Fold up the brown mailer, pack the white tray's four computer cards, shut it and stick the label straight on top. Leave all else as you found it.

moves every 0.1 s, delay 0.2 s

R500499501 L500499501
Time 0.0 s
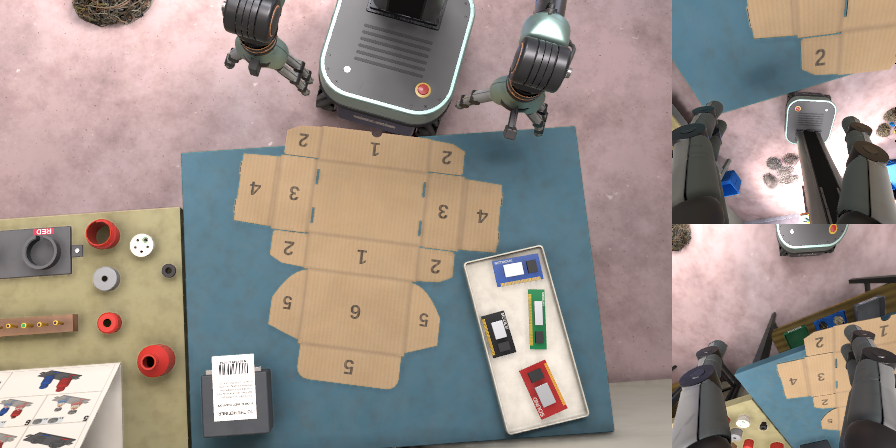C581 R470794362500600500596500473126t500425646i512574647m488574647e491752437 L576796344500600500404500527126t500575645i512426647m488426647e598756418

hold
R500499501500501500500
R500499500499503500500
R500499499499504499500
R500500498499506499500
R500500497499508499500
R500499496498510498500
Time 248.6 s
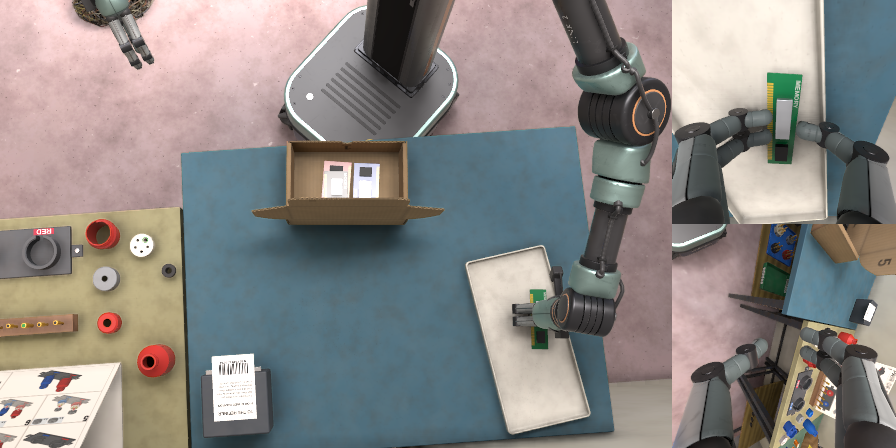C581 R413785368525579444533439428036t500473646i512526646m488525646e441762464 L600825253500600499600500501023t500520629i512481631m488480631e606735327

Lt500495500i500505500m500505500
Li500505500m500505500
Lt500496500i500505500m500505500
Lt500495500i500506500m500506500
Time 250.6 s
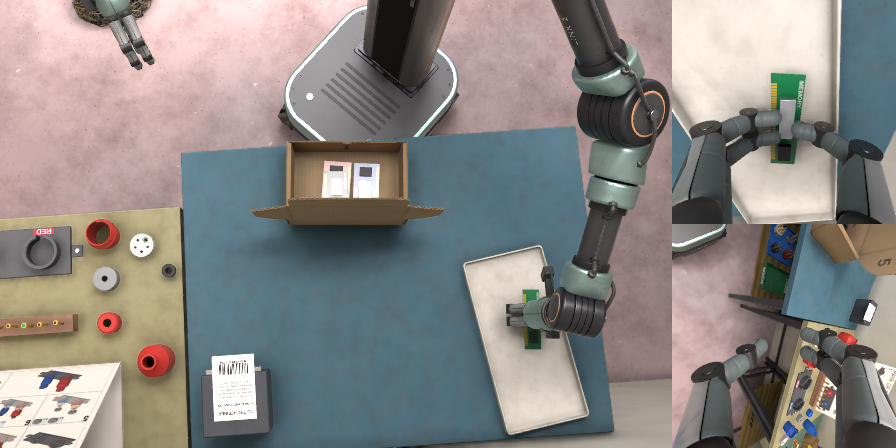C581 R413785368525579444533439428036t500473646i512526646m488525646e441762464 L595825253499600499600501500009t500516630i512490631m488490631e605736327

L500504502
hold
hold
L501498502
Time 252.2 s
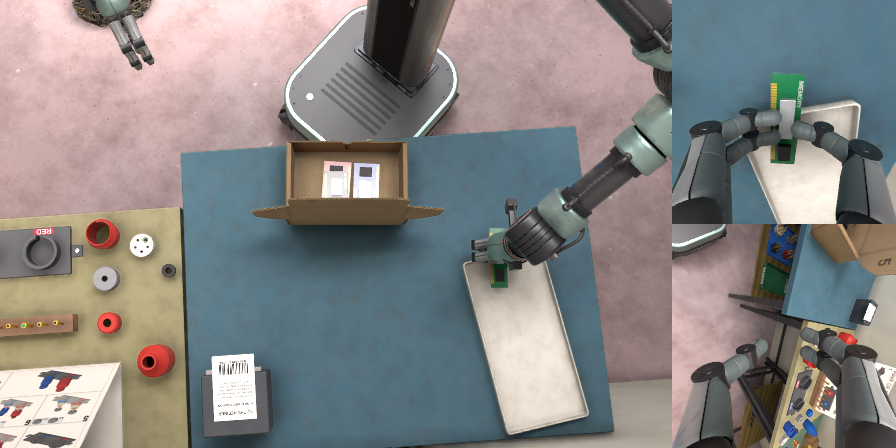C581 R413785368525579445533439428036t500473646i512526646m488525646e441762464 L576819287499600499600501500009t500516630i512489631m488489631e624715333

L479497546
L478495544
L476491539
L473483527
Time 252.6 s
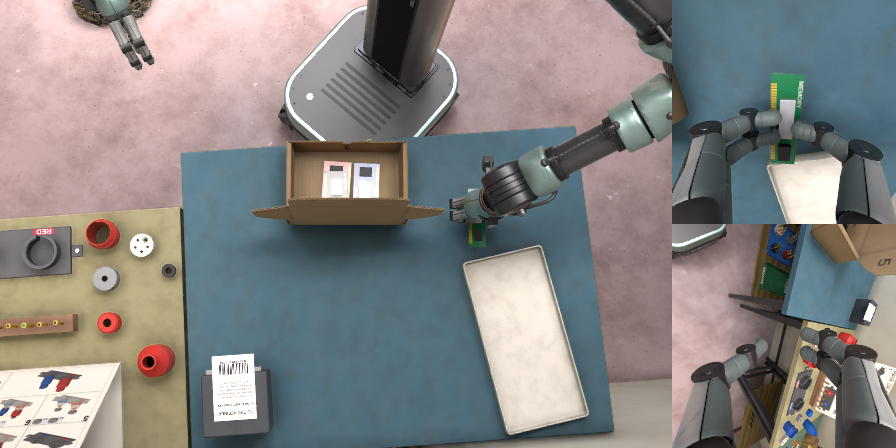C581 R413785368525579444533439428036t500473646i512526646m488525646e441762464 L566818306499600499600501500009t500516630i512489631m488489631e627717338

L469476517
L468473510
L468475509
L466481506
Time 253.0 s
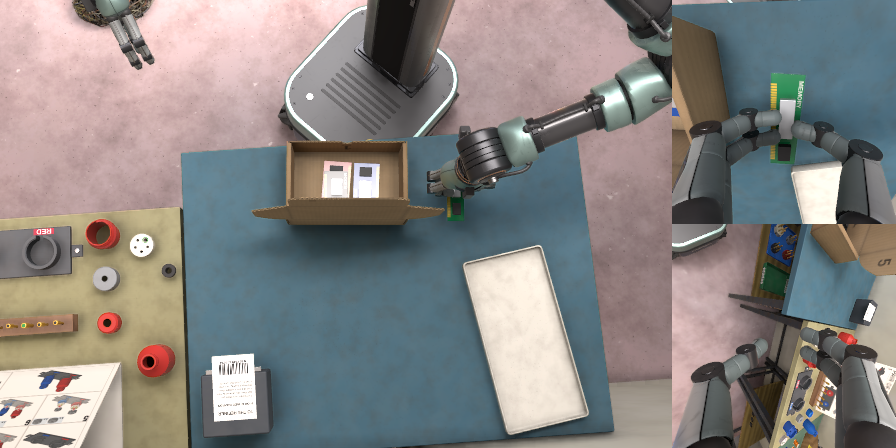C581 R413785368525579445533439428036t500473646i512526646m488525646e441762463 L553808314498600500600502500009t500516630i512489631m488489631e625726344

L465489504500500501500
L464494503
L461497502
L457500501
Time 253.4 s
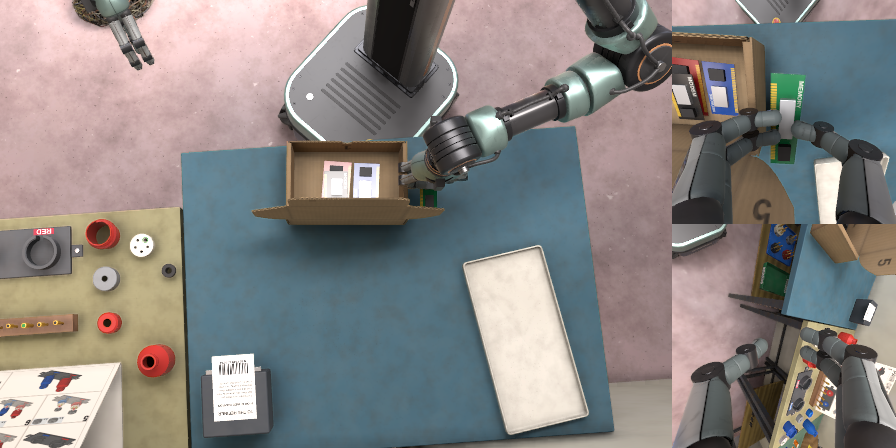C581 R413785368525579444534439428036t500473646i512526646m488525646e441762463 L540804315497600500600503500009t500516630i512489631m488489631e610749356

L453504500
L452509501
L460520501
L474530501
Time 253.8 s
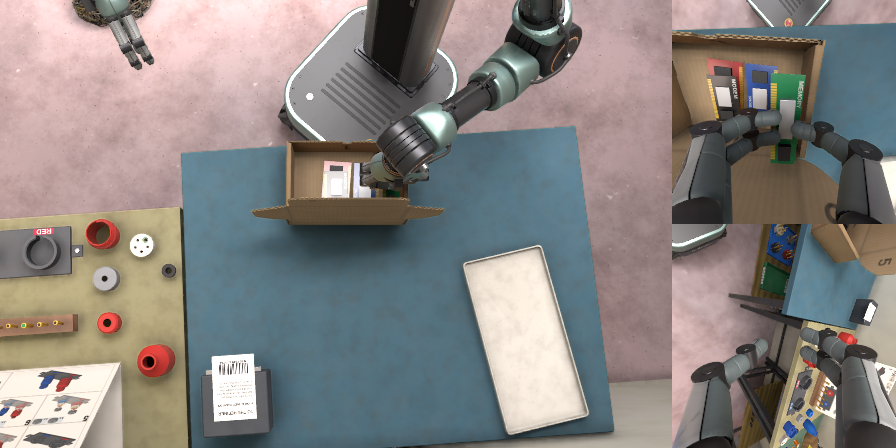C581 R413785368525579444533439428036t500473646i512526646m488525646e441762463 L519807315498600500600502500009t500516630i512489631m488489631e578766369

L488534500
L498530500
L502524501
L502515501
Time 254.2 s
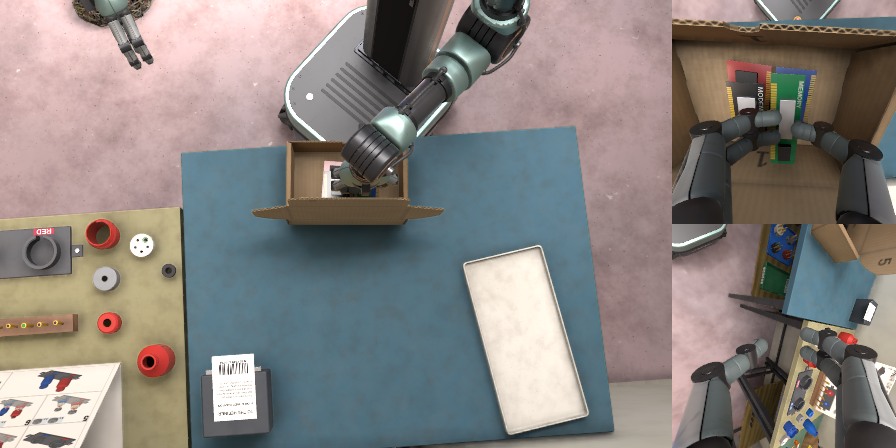C581 R413785368525579444533439428036t500473646i512526646m488525646e441762464 L514818315498600500600502500009t500516630i512489631m488489631e567768374

L500507500
hold
hold
L501499501
